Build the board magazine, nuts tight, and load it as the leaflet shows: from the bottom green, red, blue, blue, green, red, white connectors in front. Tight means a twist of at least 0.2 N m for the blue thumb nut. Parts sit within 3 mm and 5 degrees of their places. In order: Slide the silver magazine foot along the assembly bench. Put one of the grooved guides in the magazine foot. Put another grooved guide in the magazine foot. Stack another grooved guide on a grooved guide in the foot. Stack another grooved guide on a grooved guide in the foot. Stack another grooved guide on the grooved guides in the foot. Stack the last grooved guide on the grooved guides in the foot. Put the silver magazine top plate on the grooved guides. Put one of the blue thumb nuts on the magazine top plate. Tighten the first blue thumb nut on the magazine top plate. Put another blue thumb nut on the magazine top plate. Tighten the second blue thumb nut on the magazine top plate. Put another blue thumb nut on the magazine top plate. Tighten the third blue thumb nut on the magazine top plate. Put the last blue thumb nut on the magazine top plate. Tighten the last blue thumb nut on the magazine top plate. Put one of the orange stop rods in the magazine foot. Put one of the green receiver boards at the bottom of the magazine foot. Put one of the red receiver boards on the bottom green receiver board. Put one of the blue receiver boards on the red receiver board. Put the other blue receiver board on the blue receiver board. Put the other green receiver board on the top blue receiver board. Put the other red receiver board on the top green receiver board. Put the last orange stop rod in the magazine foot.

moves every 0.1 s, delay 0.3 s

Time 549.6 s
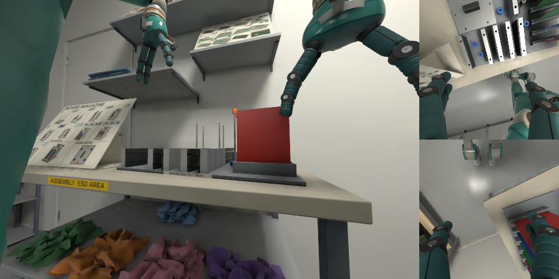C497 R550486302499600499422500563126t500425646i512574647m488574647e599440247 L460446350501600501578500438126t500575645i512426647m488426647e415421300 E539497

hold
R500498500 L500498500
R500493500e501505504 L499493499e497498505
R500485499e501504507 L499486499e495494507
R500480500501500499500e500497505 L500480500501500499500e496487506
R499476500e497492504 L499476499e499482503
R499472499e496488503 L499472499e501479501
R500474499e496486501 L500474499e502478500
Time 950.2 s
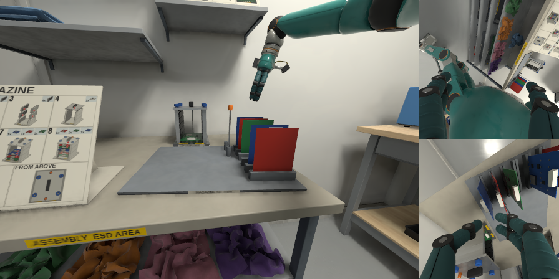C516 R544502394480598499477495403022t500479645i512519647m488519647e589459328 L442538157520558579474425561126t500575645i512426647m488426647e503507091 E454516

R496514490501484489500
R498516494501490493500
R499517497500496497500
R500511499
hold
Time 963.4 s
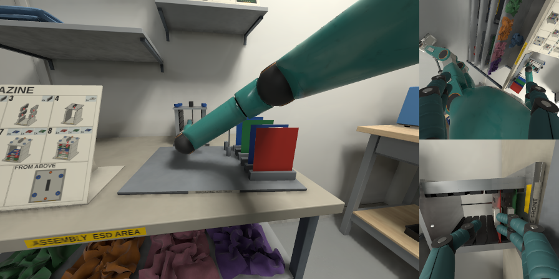C516 R477542412492507599501600493034t500473645i512525647m488525647e540494333 L442538157520558579474425561126t500575645i512426647m488426647e503507091 E454516

R500503502494500499500
R500503502495500499500
R500503502495499500500
R500503501494499500500
R500503501494500500500
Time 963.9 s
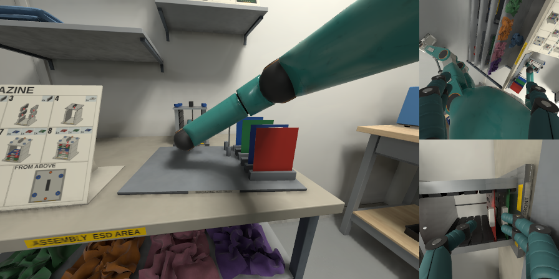C516 R477544412493517598502598483042t500470645i512529647m488529647e541492334 L442538157520558579474425561126t500575645i512426647m488426647e503507091 E454516

R499503502495500499500
R500502505496500499500
R500501507
R500500505499500500500
hold
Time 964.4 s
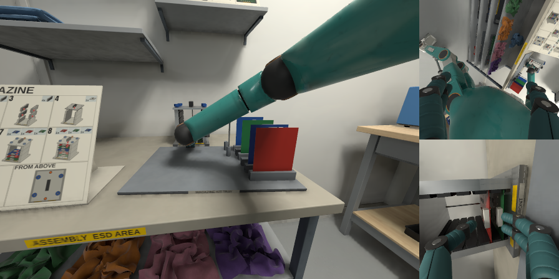C516 R477546413492527596503596473042t500470645i512529647m488529647e541491334 L442538157520558579474425561126t500575645i512426647m488426647e503507091 E454516

hold
hold
R500501502
R500501505
R500500504
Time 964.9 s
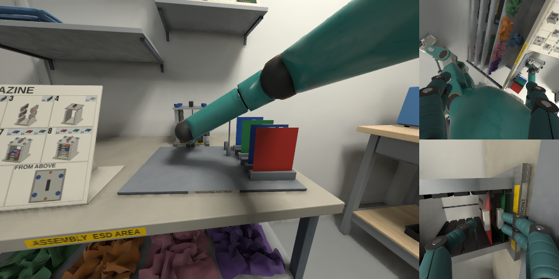C516 R477546415492529596503596472042t500470645i512529647m488529647e541491334 L442538157520558579474425561126t500575645i512426647m488426647e503507091 E454516

R499500503
hold
R500500501
hold
hold
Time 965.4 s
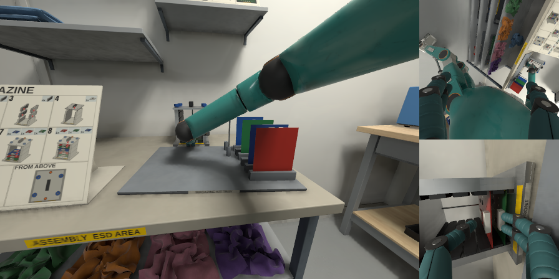C516 R477546417492529595503596472042t500470645i512529647m488529647e540491334 L442538157520558579474425561126t500575645i512426647m488426647e503507091 E454516

hold
R501500487t500504500i500496500m500496500
R502500473499500500500t500510500i500495500m500495500
R505497463496500500500i500495500e516486505
R510492458492500500500t500505500i500495500m500495500e521479505
R516485457488501499500t500503500i500495500m500495500
R522479459485501499500i500495500m500495500
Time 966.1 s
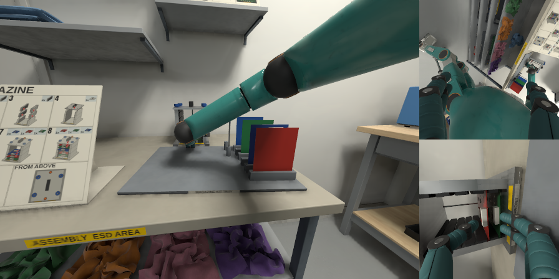C516 R478546407492531595503595469031t500477645i512525647m488525647e545488335 L442538157520558579474425561126t500575645i512426647m488426647e503507091 E454516

R525478461482500499500t500503499i500498499m500498499
R526476462481500499500t500509497i500494498m500494498
R525475464481500499500t500502500i500498500m500498500
R524475466481501498500t500505499i500495499m500495499
R523476467481501498500t500495502i500502501m500501501
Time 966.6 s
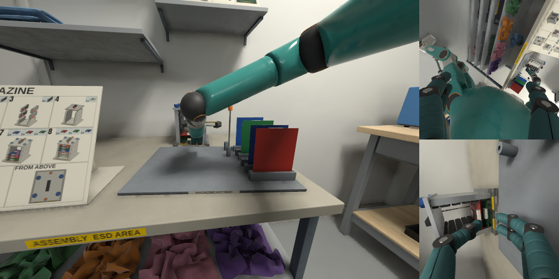C516 R490536384493557582505582443020t500482644i512519646m488519646e563473337 L442539157520558579474425561126t500575645i512426647m488426647e503507091 E454516

R523477468481500499500i500502501
R524478470481500499500
R525478472480501499500
R527478476480501499500
R531479480480500499500
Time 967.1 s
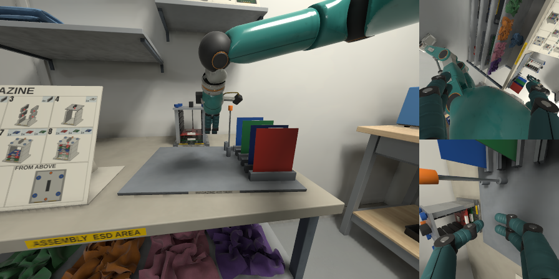C516 R504523366495582558506558419020t500481645i512519647m488518646e580460332 L442539157520558579474425561126t500575645i512426647m488426647e503507091 E454516

R536479484480500499500
R540480489481501499500
R544480493481501500500
R547481496482500500500
R546487497484500499500
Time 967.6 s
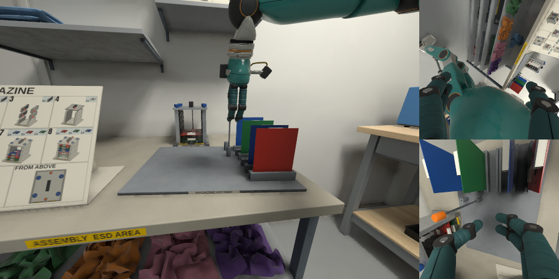C516 R522512355498597525506525403021t500480645i512519647m488518646e596452323 L442539157520558579474425561126t500575645i512426647m488426647e503507091 E454516

R540496498486500499500
R525510499490500499500
R510519499495500499500
R502514500
hold
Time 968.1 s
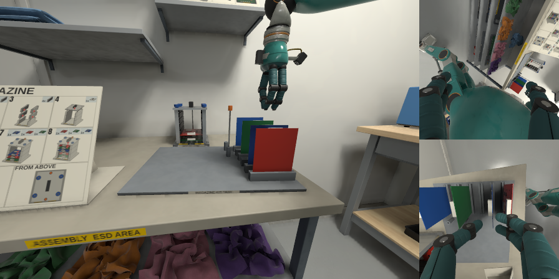C516 R544508353499600498506498400021t500480645i512519647m488518646e608449313 L442539157520558579474425561126t500575645i512426647m488426647e503507091 E454516

R500500500
hold
R499502500
R499510500500501500500
R499519500
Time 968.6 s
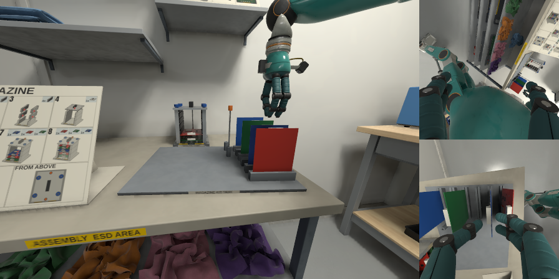C516 R545512353500600497506497400021t500480645i512519647m488518646e608450314 L442539157520558579474425561126t500575645i512426647m488426647e503507091 E454516

R499521499499501499500
R500518499
R500511500
R500504500
hold
